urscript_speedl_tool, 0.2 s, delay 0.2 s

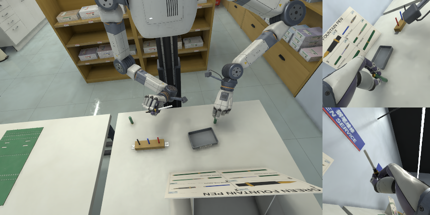R -119 558 421, -46 22 -86, -19 -97 -15, 0, tips 35 64 104, 21 42 64, 6 40 64, -10 38 59, -22 37 55. L 207 678 496, -1 100 -3, 43 3 90, 6, tips 16 -35 124, 24 -56 126, 6 -57 125, -10 -43 56, -22 -42 51. Base. Camera 755, -9 76 64, 99 11 0

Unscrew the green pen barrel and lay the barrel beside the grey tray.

speedl(in_tool([0.000, 0.000, 0.000, 0.00, 0.00, 0.00]), a=5) # right
rq_move(255) # right
set_thumb([0.000, 0.000, 0.000]) # right
set_index([0.000, 0.000, 0.000]) # right
set_middle([0.000, 0.000, 0.000]) # right
set_ring([0.000, 0.000, 0.000]) # right
set_little([0.000, 0.000, 0.000]) # right
speedl(in_tool([0.001, 0.002, 0.005, 0.00, 0.00, 0.00]), a=5) # left
rq_move(255) # left
set_thumb([0.000, 0.000, 0.000]) # left
set_index([0.000, 0.000, 0.000]) # left
set_middle([0.000, 0.000, 0.000]) # left
set_ring([0.000, 0.000, 0.000]) # left
set_little([0.000, 0.000, 0.000]) # left
set_base([0.000, 0.000, 0.00])
